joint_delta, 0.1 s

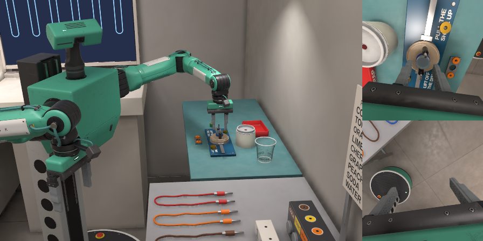R joints 12 109 1 106 112 -97 15, 424 -549 255, 0 0 -100, 0 -100 0, 110. L joints 101 67 -101 111 93 -88 -22, 526 368 83, 0 0 -100, -91 -41 0, 42. Torso joints 567. Base. Camera 1022 -1252 812, -36 85 -38, 92 38 -2

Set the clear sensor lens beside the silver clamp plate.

L483501495501486517501500
